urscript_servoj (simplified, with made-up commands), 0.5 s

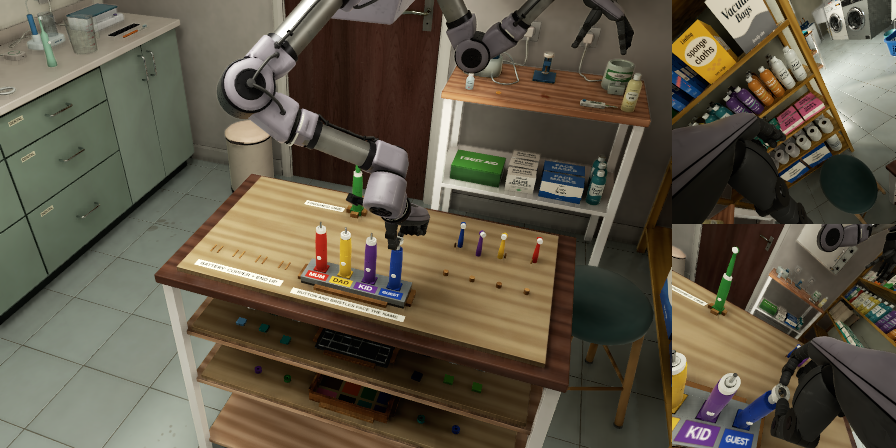R joints -46 51 118 80 -46 -77, 170 -330 168, 0 5 -100, 27 96 5, 9, tips 15 28 108, 22 59 110, 5 45 63, -12 43 56, -28 40 51. L joints 24 2 120 2 -107 1, 520 278 461, 0 0 -100, -100 0 0, 96, tips 15 12 123, 26 -105 124, 5 -106 125, -16 -106 122, -40 -102 103. Torso joints 781. Base. Camera 387 -1355 953, -28 77 -58, 94 34 0
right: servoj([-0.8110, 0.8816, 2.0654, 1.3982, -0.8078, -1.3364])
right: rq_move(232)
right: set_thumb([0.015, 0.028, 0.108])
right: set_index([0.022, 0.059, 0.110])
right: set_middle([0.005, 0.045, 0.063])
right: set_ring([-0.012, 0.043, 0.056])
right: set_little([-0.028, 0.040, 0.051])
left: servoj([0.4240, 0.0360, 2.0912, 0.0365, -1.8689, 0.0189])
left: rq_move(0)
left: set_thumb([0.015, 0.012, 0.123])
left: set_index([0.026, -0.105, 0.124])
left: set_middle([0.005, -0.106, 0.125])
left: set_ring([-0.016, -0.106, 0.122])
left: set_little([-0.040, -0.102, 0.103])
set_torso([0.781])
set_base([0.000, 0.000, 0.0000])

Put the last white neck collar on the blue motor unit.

right: servoj([-0.7718, 0.8170, 2.0196, 1.3792, -0.8597, -1.3749])
right: rq_move(255)
right: set_thumb([0.017, 0.036, 0.105])
right: set_index([0.021, 0.052, 0.106])
right: set_little([-0.027, 0.040, 0.051])
